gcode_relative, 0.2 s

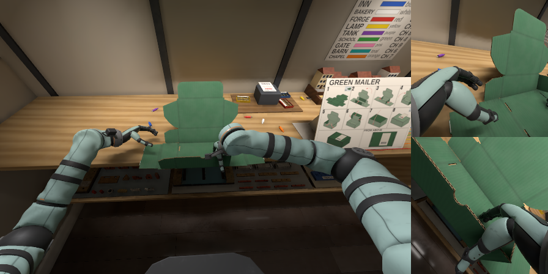R 479 -76 873, -17 -1 -99, 98 14 -17, 81, tips 12 -16 99, 18 88 105, 3 90 105. L 569 191 918, -9 -86 -50, -100 7 6, 57, tips 12 -4 105, 18 -74 106, 4 -74 105. Base. Head -3 39. Camera 143 -3 1363, 69 -4 -72, -5 -100 1

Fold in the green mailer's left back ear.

T2 G91 G1 X38.5 Y-3.2 Z-15.5 A-3.7 B3.4 C0.3 S57.4
